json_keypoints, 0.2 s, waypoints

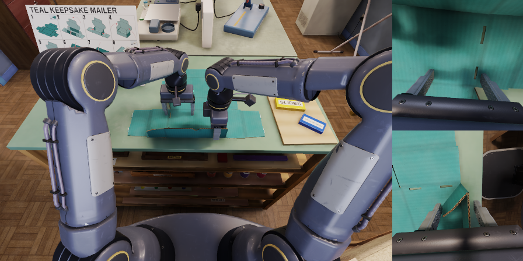R 432 -67 48, 0 -1 -100, -100 1 0, 62. L 535 66 15, 0 0 -100, 1 100 0, 91. Base. Head 0 54. Camera 44 0 577, 58 0 -81, 0 -100 0
{"right": {"points": [432.1, -66.3, 167.8, 473.2, -67.2, 47.8, 391.1, -66.7, 47.8]}, "left": {"points": [534.4, 65.9, 134.8, 535.1, 121.2, 14.9, 534.5, 10.6, 14.8]}, "base": [0.0, 0.0, 0.000], "head": [0.000, 0.950]}

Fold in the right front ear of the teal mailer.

{"right": {"points": [436.5, -79.2, 186.1, 484.5, -80.2, 66.0, 387.9, -79.6, 66.3]}, "left": {"points": [534.6, 65.6, 128.1, 535.0, 121.2, 8.2, 534.4, 10.2, 8.0]}}
